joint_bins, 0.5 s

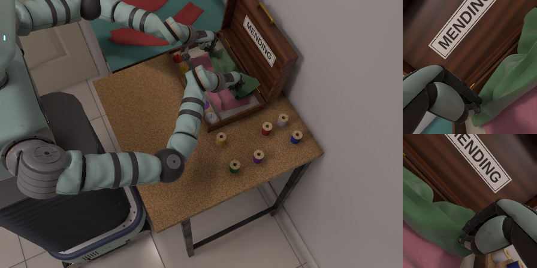R joints 67 27 -57 73 39 -73 84, 670 -70 69, 23 0 -97, 97 0 23, 0, tips 14 35 102, 17 47 105, 4 45 104. L joints 65 33 -56 77 40 -71 82, 670 108 70, 23 -1 -97, -97 0 -23, 0, tips 10 -32 103, 19 -39 105, 3 -44 103. Torso joints 236. Base. Camera 262 -674 1189, 19 40 -90, 90 -43 0

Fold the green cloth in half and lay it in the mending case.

116 134 126 151 153 103 137 0 128 128 128 128 128 128 128 128 128 117 134 124 150 152 104 138 0 128 128 128 128 128 128 128 128 128 128 128 128 128
